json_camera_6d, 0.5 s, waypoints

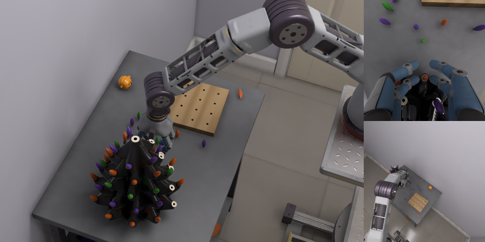R -82 70 1781, -9 59 80, 97 24 -7, 21, tips 18 -19 146, 18 18 147, -18 19 146, -18 -19 146. Camera 1545, 4 -61 -79
{"arm": {"position": [-0.082, 0.070, 1.781], "rotation": [0.232, -0.768, 0.596, 0.969, 0.238, -0.069], "gripper": 0.021, "thumb": [0.018, -0.019, 0.146], "index": [0.018, 0.018, 0.147], "middle": [-0.018, 0.019, 0.146], "ring": [-0.018, -0.019, 0.146]}}

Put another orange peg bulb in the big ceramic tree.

{"arm": {"position": [-0.080, 0.059, 1.777], "rotation": [0.232, -0.768, 0.596, 0.969, 0.238, -0.069], "gripper": 0.024, "thumb": [0.018, -0.020, 0.146], "index": [0.018, 0.020, 0.147], "middle": [-0.018, 0.020, 0.146], "ring": [-0.018, -0.020, 0.146]}}
